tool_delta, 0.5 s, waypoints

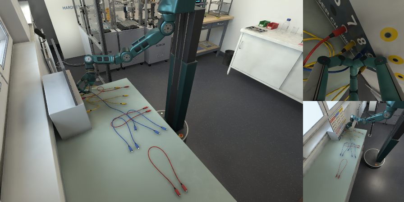R -504 741 973, -54 78 -32, -77 -31 55, 1, tips 0 -10 136, 5 3 134, -9 5 137. Base. Camera 792, 1 64 76, 100 -2 0

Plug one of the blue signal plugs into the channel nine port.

R500500499500500500523t500490500i511506502m490506500 B500500499
